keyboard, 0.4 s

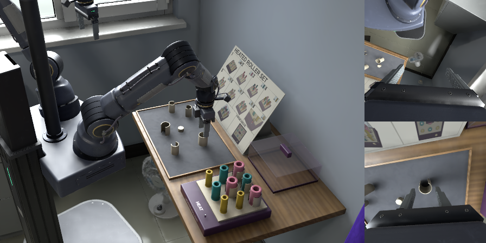R 108 1082 1381, 0 100 0, 28 0 -96, 52. L -369 791 1654, 0 100 0, -62 0 78, 110. Base. Camera 1161, 1 60 80, 100 -2 0

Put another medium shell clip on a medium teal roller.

R> f16
